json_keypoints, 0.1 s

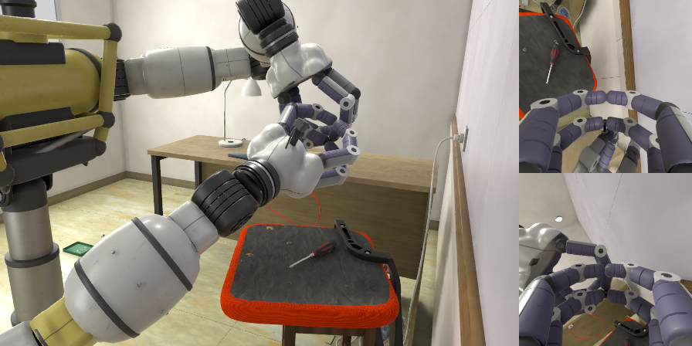R 768 136 1122, 38 89 24, 84 -22 -50, 0, tips 29 -12 210, 29 11 210, -29 15 211, -29 -16 211. L 766 201 1094, 53 13 -84, 84 -20 50, 0, tips 29 13 210, 29 -10 210, -29 -15 211, -29 13 211. Camera 888 -740 1274, -30 91 -28, 95 32 1
{"right": {"points": [721.7, 28.7, 1093.0, 759.3, 137.9, 1126.9, 776.1, 133.4, 1117.0], "thumb": [29.5, -12.4, 210.1], "index": [29.5, 10.5, 210.2], "middle": [-29.5, 15.4, 211.4], "ring": [-29.5, -15.7, 211.2]}, "left": {"points": [702.6, 185.5, 1194.6, 774.5, 198.5, 1098.9, 757.7, 202.6, 1088.9], "thumb": [29.5, 12.6, 210.4], "index": [29.5, -10.1, 210.3], "middle": [-29.5, -14.8, 210.9], "ring": [-29.5, 13.5, 210.8]}}

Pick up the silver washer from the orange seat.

{"right": {"points": [721.7, 28.4, 1093.5, 759.1, 137.8, 1127.2, 775.8, 133.3, 1117.3], "thumb": [29.5, -12.0, 210.1], "index": [29.5, 8.9, 209.3], "middle": [-29.5, 11.5, 209.6], "ring": [-29.5, -11.1, 209.6]}, "left": {"points": [700.8, 180.6, 1194.8, 772.8, 193.2, 1099.2, 756.0, 197.3, 1089.2], "thumb": [29.5, 12.3, 209.6], "index": [29.5, -8.0, 209.3], "middle": [-29.5, -11.0, 209.3], "ring": [-29.5, 9.7, 208.9]}}
